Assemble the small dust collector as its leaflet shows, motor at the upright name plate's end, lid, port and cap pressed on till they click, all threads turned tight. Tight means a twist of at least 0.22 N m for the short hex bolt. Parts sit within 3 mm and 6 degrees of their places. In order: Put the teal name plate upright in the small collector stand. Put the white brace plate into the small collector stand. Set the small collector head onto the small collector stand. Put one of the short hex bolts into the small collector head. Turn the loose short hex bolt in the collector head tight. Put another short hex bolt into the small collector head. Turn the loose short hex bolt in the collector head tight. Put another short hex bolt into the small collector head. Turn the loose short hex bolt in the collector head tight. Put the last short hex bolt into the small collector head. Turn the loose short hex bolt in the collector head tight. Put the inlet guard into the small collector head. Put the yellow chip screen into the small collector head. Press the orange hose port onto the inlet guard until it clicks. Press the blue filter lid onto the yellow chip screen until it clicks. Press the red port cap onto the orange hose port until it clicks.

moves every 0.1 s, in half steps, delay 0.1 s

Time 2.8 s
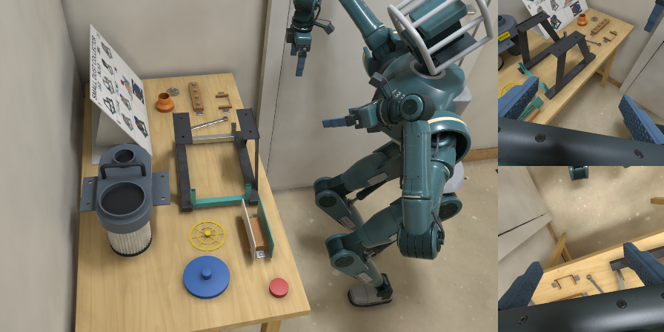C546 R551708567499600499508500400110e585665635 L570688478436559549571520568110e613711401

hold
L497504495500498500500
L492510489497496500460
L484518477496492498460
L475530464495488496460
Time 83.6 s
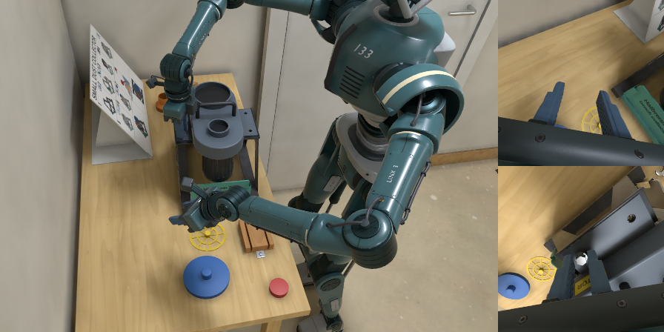C546 R467718487503600502515498599019e496640551 L472727425440569539554499584045e565663365

R500500500495394496500
R500502500496394498500e500502500
R500500500498394497500
R500498500498394497500
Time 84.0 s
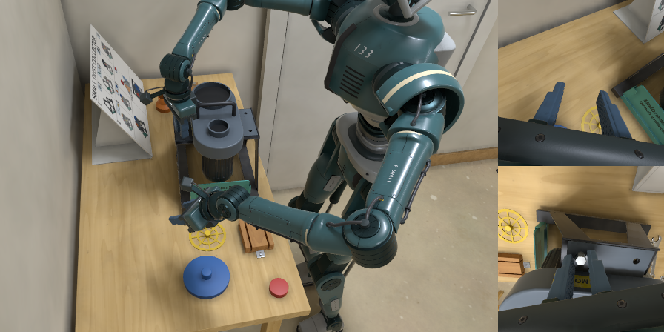C546 R467718487503600502440501580019e496641552 L472727425440569539554499584045e565663365

R500500500495394496500
R498500501495396496500
R498500501495394496500
R500500500495394496500
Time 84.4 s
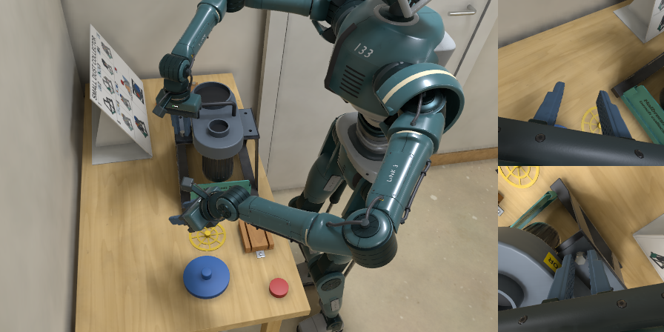C546 R467717487504600502403503522019e496643552 L472727425440569539554499584045e565663365

R500502500496394498500
R500500500496394498500e500498497 Le500502500
R500500500498394497500
R500500500498394497500
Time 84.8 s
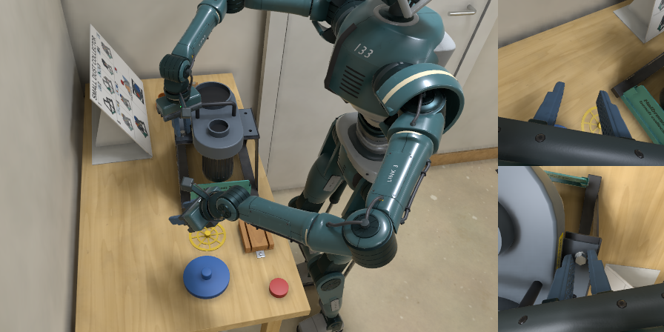C546 R467717487504600503423505437019e496644552 L472727425440569539554499584045e565663365

R500500500495394496500
R500500500495394496500
R500500500495394496500
R500500500498394497500
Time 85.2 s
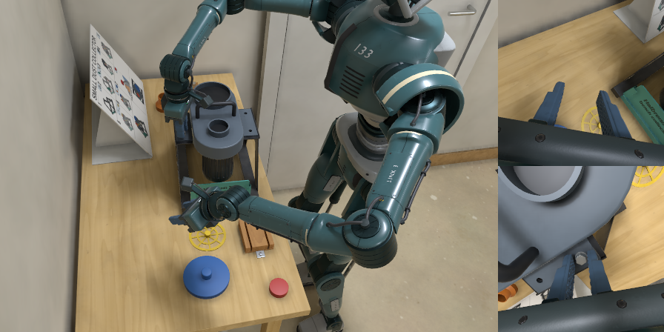C546 R467718487503600503493503400019e496645552 L472727425440569539554499584045e565663365

R500500500498398497500
R500500500498414497500e500496500
R500500500496440498490
R500500500499468498500
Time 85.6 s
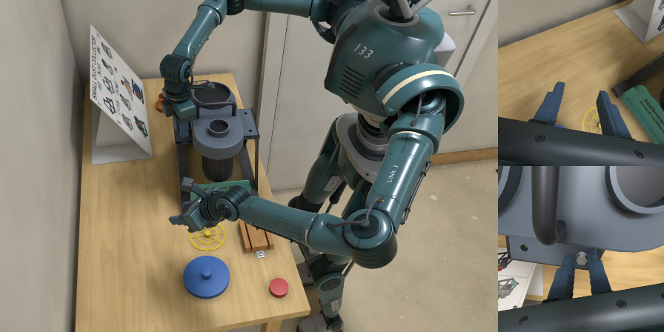C546 R466717487503600503557501418019e496645552 L472727425440569539554499584045e565663365

R500500500
hold
hold
R498500501500500500496
R498500501500504500500
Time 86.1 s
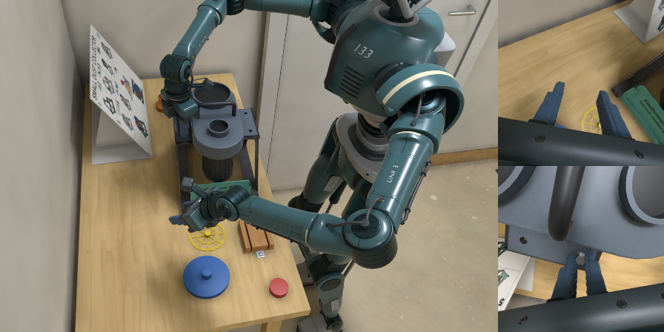C546 R467717487503600503565500424012e496645552 L472727425440569539554499584045e565663365

R498500501501524502500
R498500501502546503500
R498500501502574503500
R498500501505594504500
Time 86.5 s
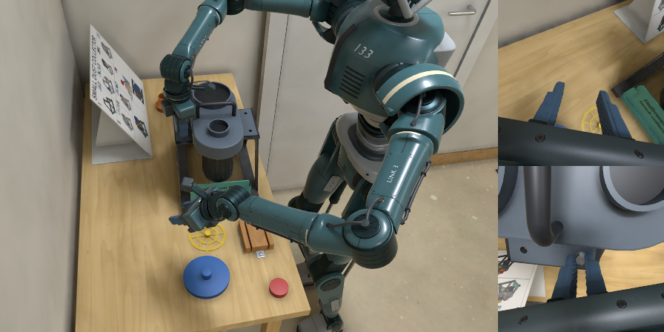C546 R467717487503600503550501413012e496645552 L472727425440569539554499584045e565663365

R498500501505604504500
R500500500505606504500
R500500500505606504500e500492500
R500500500505606504500
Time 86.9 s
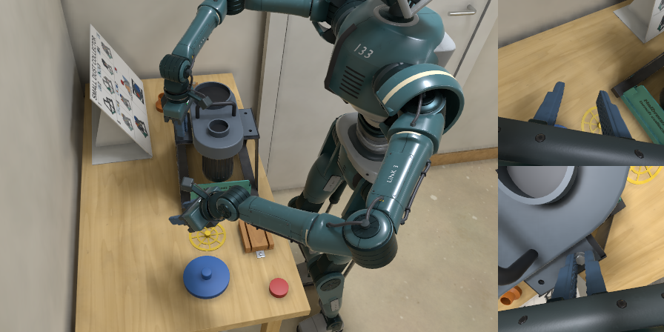C546 R467717487504600503468504405012e496645552 L472727425440569539554499584045e565663365

R500500500505606504500
R500500500505608504500
R500502500505608504500
R500502500503606505500e500490497
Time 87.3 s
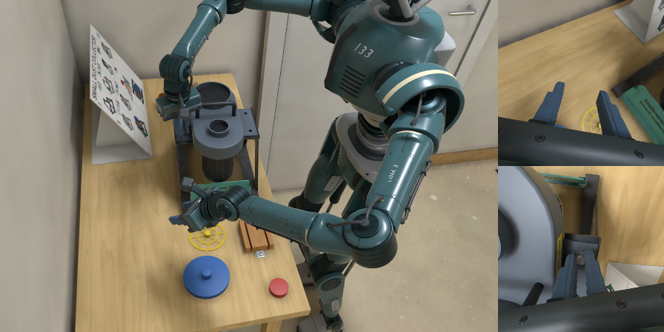C546 R467718487504600503409505459012e496644552 L472727425440569539554499584045e565663365

R500502500502604503500
R500502500504606502500
R500502500505606504500
R500502500505606504500
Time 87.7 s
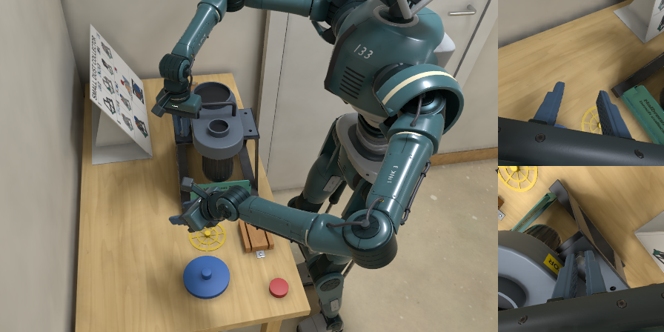C546 R467718487504600502404504527012e496643552 L472727425440569539554499584045e565663365

R500502500505606504500
R500502500504606502500
R500502500505608504500
R498500501505606504500e500486497
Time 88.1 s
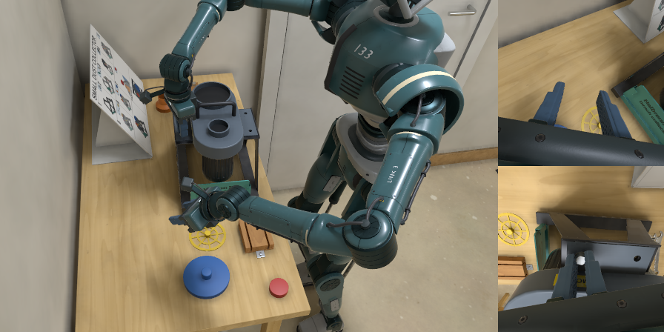C546 R467718487504600502461500592012e496642552 L472727425440569539554499584045e565663365

R498500501505606504500
R498500501505608504500
R498500501505608504500
R498502501505606504500
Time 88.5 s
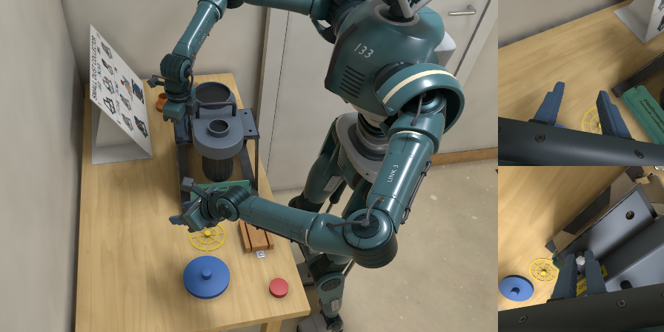C546 R467718487503600501540497592012e496640551 L472727425440569539554499584045e565663365

R498502501505606504500
R498502501505602504500
R498500501504584502500
R498500501503562500510e501488494
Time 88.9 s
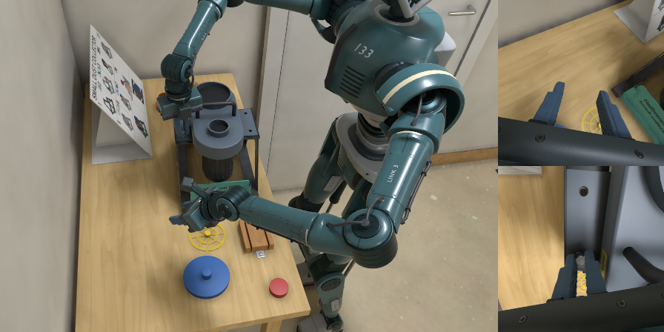C546 R467718487502600502592497538012e496639551 L472727425440569539554499584045e565663365

R498500501503534500507
hold
hold
hold
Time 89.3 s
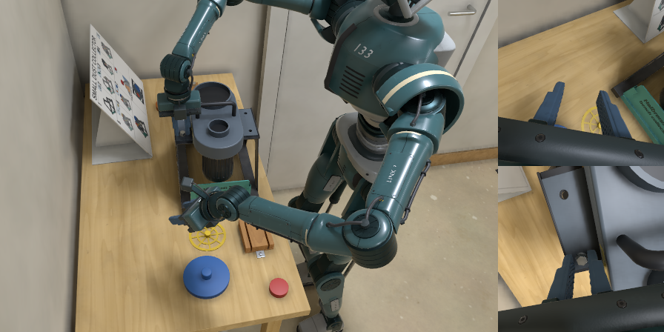C546 R466718487502600502598497518019e496637550 L472727425440569539554499584045e565663365

hold
R500500500500478500500
R500500500497452500500
R502500499496424498500
R500500500498404497500
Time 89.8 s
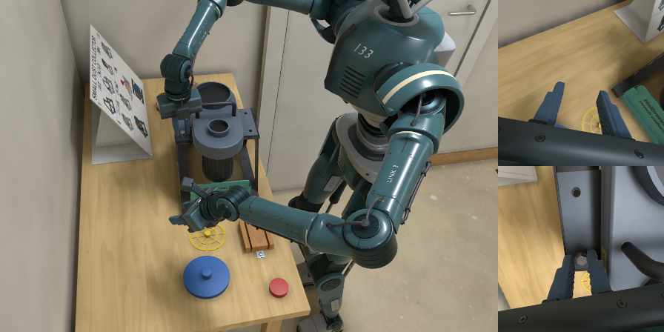C546 R466718487502600502591497541019e496637550 L472727425440569539554499584045e565663365

R500500500498396497500
R500500500495394496500
R500500500495392496500
R500500500496394498500
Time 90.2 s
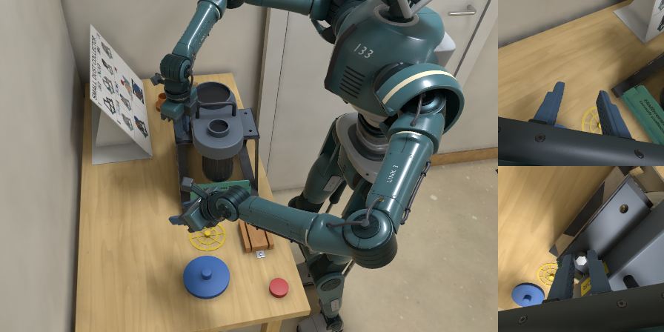C546 R467718487503600502535497594019e496640551 L472727425440569539554499584045e565663365

R500500500496394498500
R500500500497394495500
R500500500497394495500e499502496
R500500500495394496500
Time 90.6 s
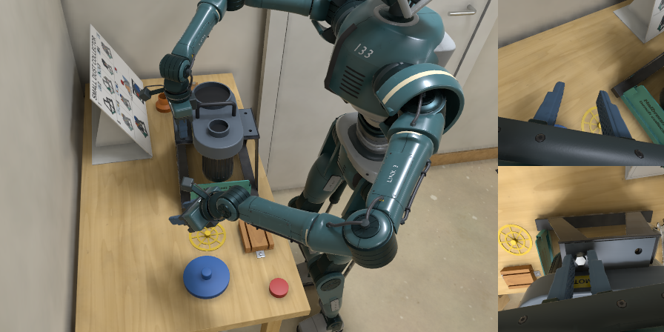C546 R467718487504600502457500590019e496642551 L472727425440569539554499584045e565663365

R500500500496394498500
R501500502496394498500
R500500500495396496500
R500500500495394496500
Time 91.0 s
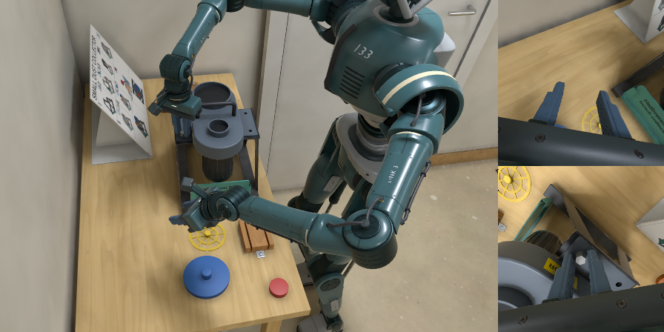C546 R467718487504600502405503531019e496643552 L472727425440569539554499584045e565663365

R500500500496394498500
R500500500498394497500e499502496
R500500500497394495500
R500500500495394496500
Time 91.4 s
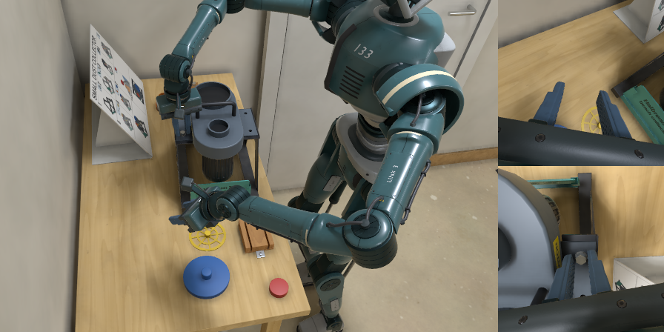C546 R467718487504600503412505454019e496644552 L472727425440569539554499584045e565663365

R498502501496394498500
R500500500496394498500
R500500500497394495500e499498498
R500500500497392495500
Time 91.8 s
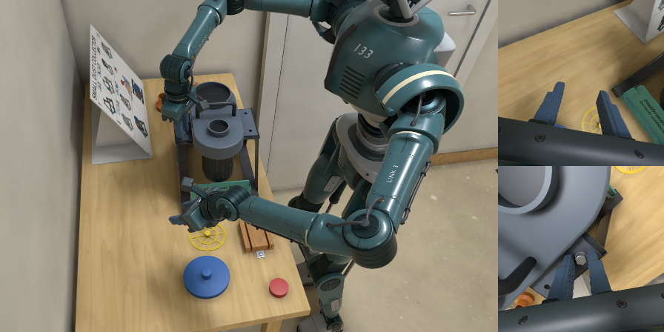C546 R467718487503600503472504404019e496645552 L472727425440569539554499584045e565663365

R499500498496394498500
R500500500496398498500
R500500500498416497500
R500500500498440497490
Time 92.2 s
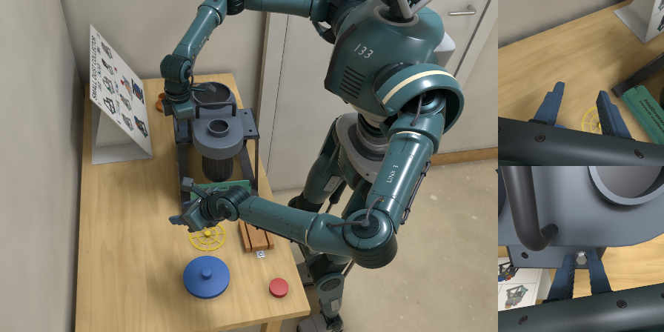C546 R466718487502600503540502409019e496645552 L472727425440569539554499584045e565663365

R500500500499468498500
R500500500500490500500
hold
hold
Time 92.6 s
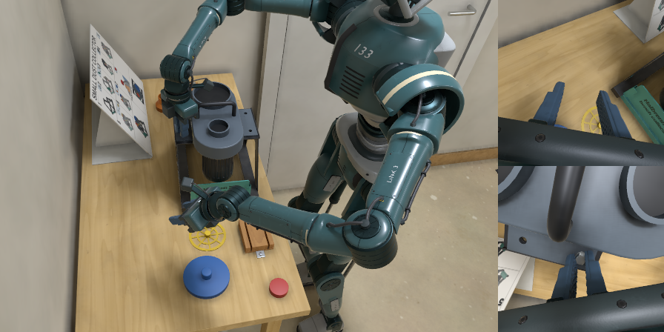C546 R467718487503600503565500424012e496646552 L472727425440569539554499584045e565663365

R498500501500500500496
R500500503500504500500
R500500503501524502500
R500500503502546503500
R500500503504574502500
R501500502504596502500e498492494
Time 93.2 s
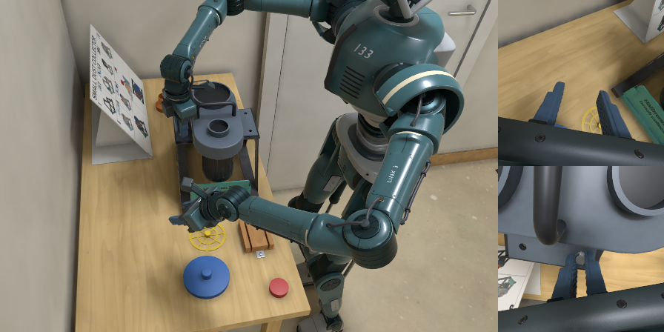C546 R467718487503600503551501414012e496646552 L472727425440569539554499584045e565663365

R501500502505606504500
R501500502505608504500
R501500502505608504500
R500500500504606502500
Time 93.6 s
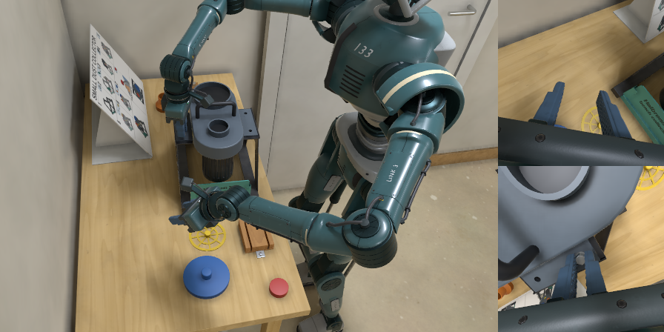C546 R467718487503600503477503403012e496645552 L472727425440569539554499584045e565663365

R500500500504606502500
R500500500505606504500e499492496 Le500502500
R500500500505606504500
R500500500504608502500
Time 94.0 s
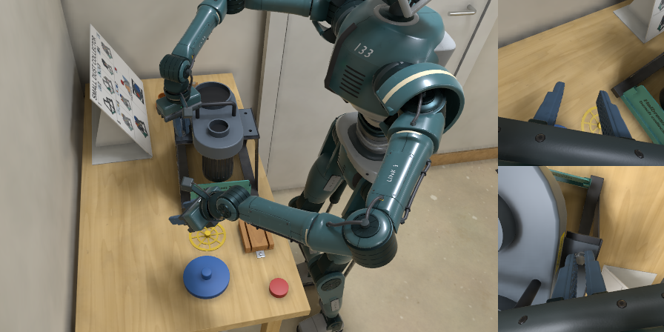C546 R467718487504600503414505449012e496644552 L472727426440569539554499584045e565663365

R500500500504606502500
R500500500505606504500
R500500500505606504500e499490496
R500500500505606504500
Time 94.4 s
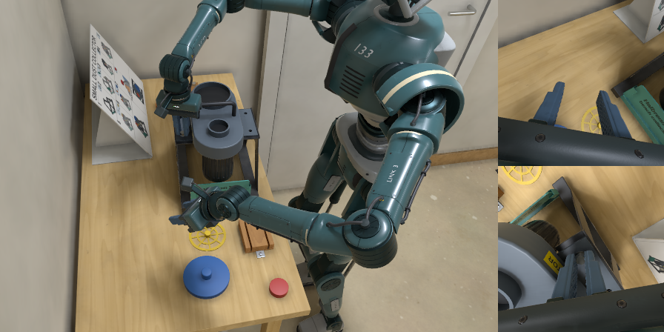C546 R467718487504600502404503527012e496643552 L472727425440569539554499584045e565663365

R499500498505606504500
R499500498505606504500
R497500500503606505500
R498500501503606505500
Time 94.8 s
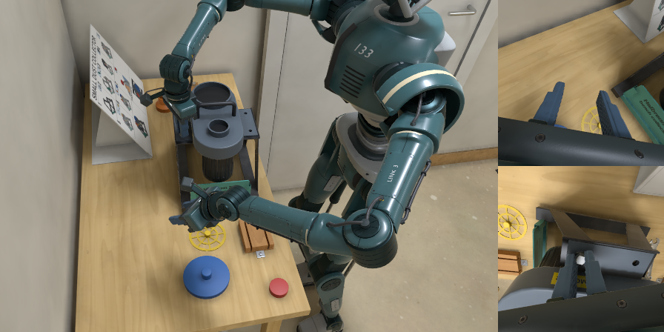C546 R467718487504600502453500588012e496642551 L472727425440569539554499584045e565663365

R498500501505606504500e500488497
R498500501505606504500
R498500501505606504500
R498502501505606504500
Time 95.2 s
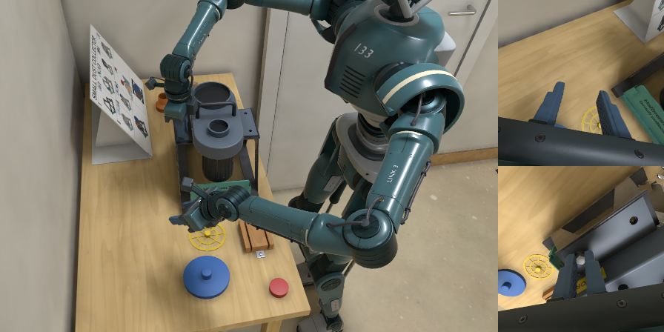C546 R467718487503600501530498595012e496640551 L472727425440569539554499584045e565663365

R498502501505606504500
R498502501505602504500
R498500501504584502500
R498500501504560502510e501490494
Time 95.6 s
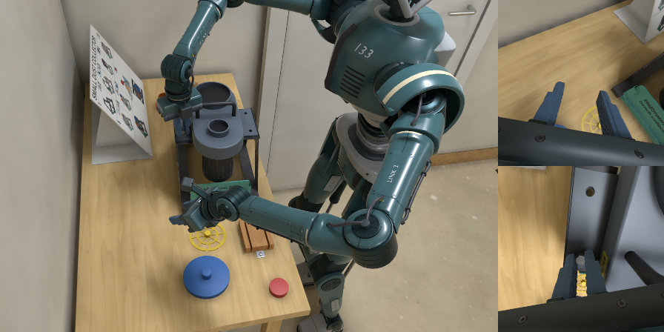C546 R467718487502600502589497545012e496639551 L472727425440569539554499584045e565663365

R498500501503534500507
hold
hold
hold
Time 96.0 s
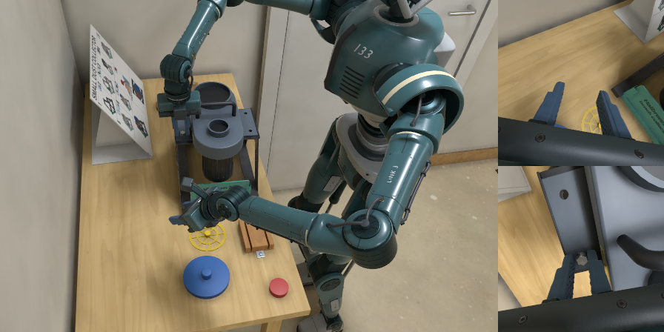C546 R466718487502600502598497517019e496638550 L472727425440569539554499584045e565663365

hold
R501500502500478500500
R501500502497452500500
R500500500496424498500
R499500498496404498500
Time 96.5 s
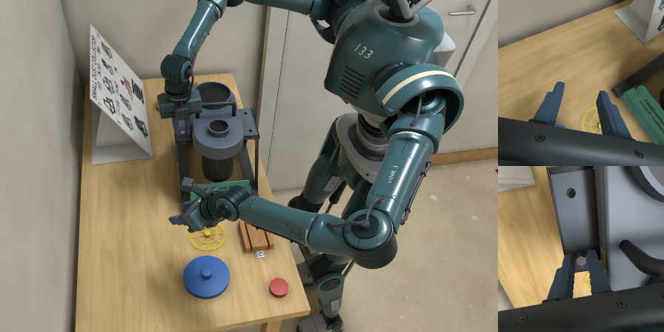C546 R467718487502600503596497529019e496638550 L472727425440569539554499584045e566663365

R500500500498396497500
R500500500497394495500
R500500500495394496500
R500500500496396498500e500500500
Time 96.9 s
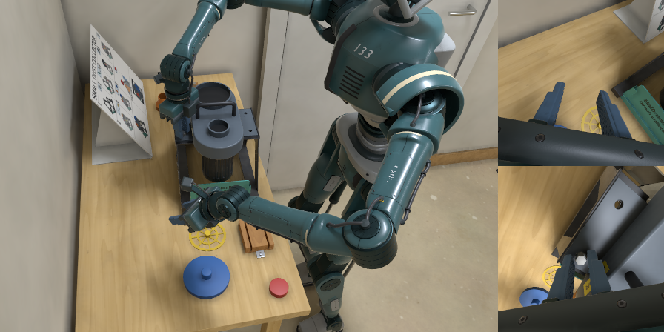C546 R467718487503600502544497590019e496640551 L472727425440569539554499584045e566663365

R500500500496394498500
R500500500495392496500
R500500500495392496500
R500502500496394498500
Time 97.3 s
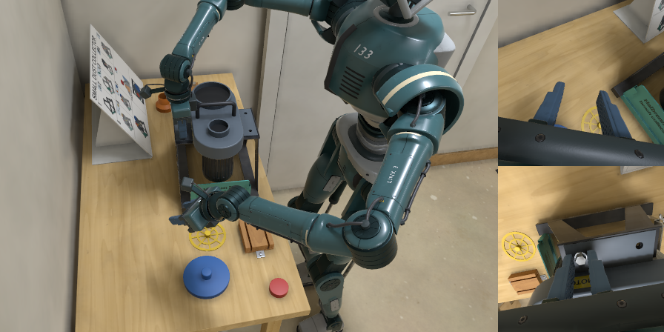C546 R467718487504600502466500594019e496641551 L472727425440569539554499584045e566664365

R500500500498396497500
R500500500497392495500
R500500500495394496500
R500500500495396496500e501498502
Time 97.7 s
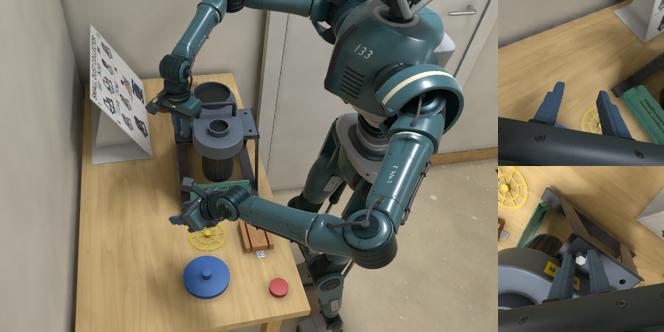C546 R467718487504600503409503540019e496643551 L472727425440569539554499584045e566663365

R500500500496394498500
R500500500496394498500
R500500500497394495500
R498500501497394495500
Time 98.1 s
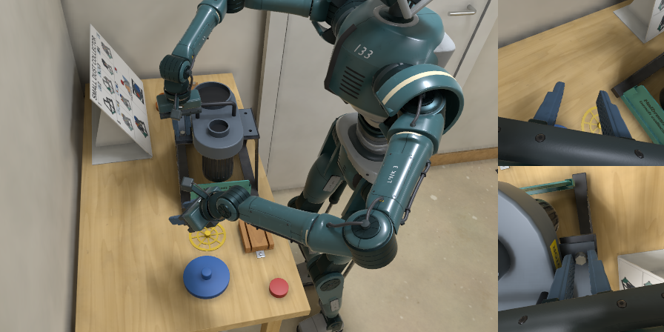C546 R467718487504600503407504462019e496644552 L472727425440569539554499584045e566663365

R500500500496392498500
R500500500496394498500
R500500500495394496500
R500500500497396495500e500498500
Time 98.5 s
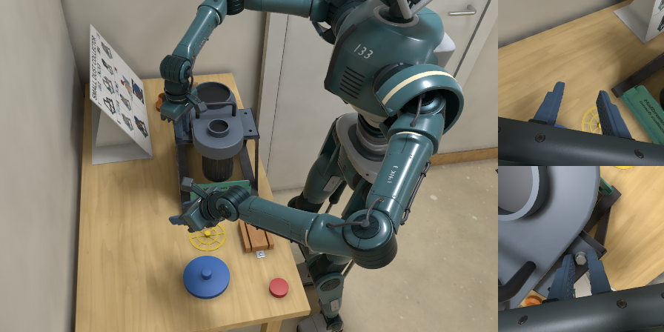C546 R467718487503600503464504407019e496645552 L472727425440569539554499584045e566663365

R500500500498394497500
R500500500496396498500
R500500500496416498500
R500500500498440497490
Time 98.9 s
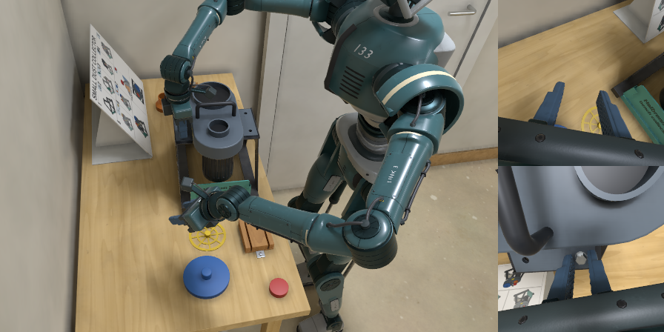C546 R467718487503600503541502409019e496645552 L472727425440569539554499584045e566663365

R500500500499468498500
R500500500500490500500
hold
hold
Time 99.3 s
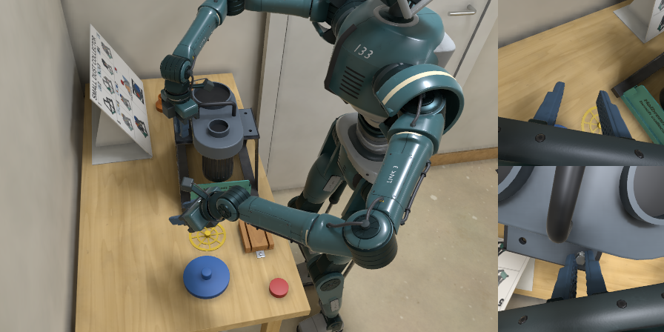C546 R467718487503600503565500424012e496646552 L472727425440569539554499584045e566663365

R498500501500500500496
R498500501500504500500
R498500501501524502500
R498500501503548500500
R500500503504574502500
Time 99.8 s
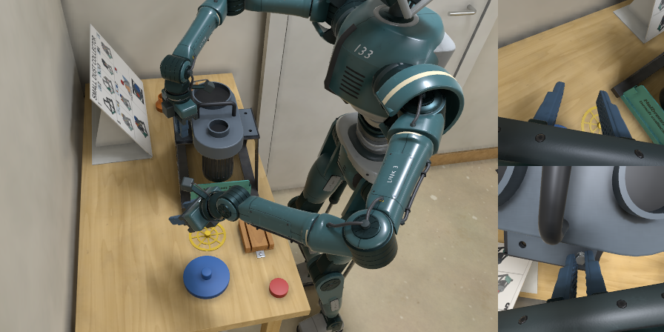C546 R467718487503600503559501419012e496646552 L472727425440569539554499584045e566663365

R500500503505596504500e500492500
R500500503505604504500
R500500500505606504500
R500500500505606504500
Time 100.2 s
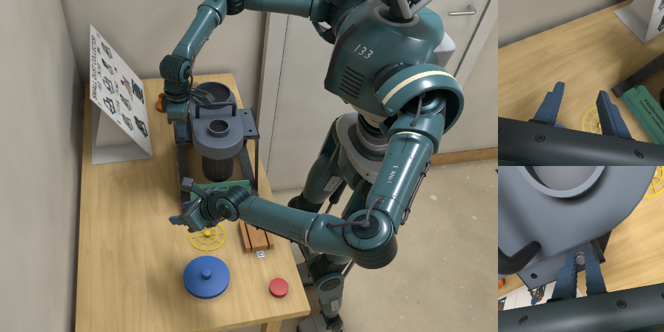C546 R467718487503600503487503401012e496645552 L472727425440569539554499584045e566663365

R500500500505606504500
R500502500505606504500
R500502500505606504500e499492498
R500502500504606502500
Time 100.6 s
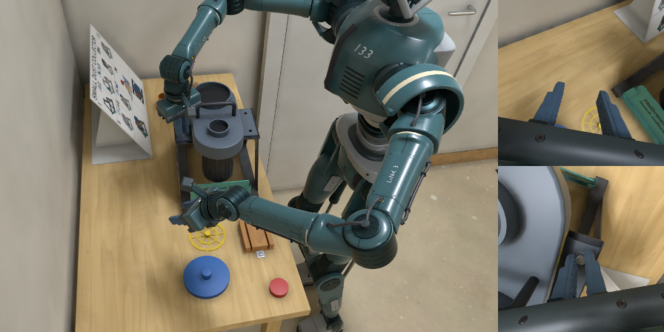C546 R467718487504600503420505441012e496645552 L472727425440569539554499584045e565663365

R500502500504606502500
R500502500505606504500
R500502500505606504500
R500502500505608504500e502488499
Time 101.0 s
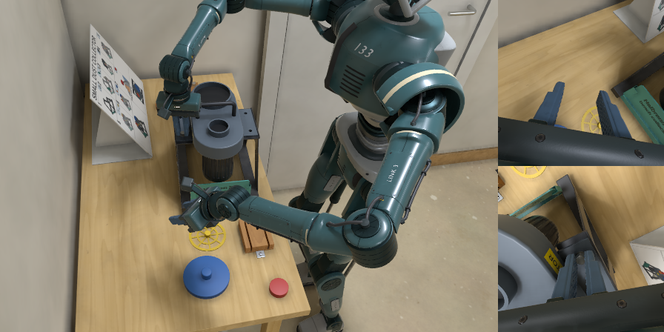C546 R467718487504600503402504517012e496644552 L472727425440569539554499584045e565663365

R500502500503606505500
R500502500505606504500
R500502500504604502500
R498502501505606504500
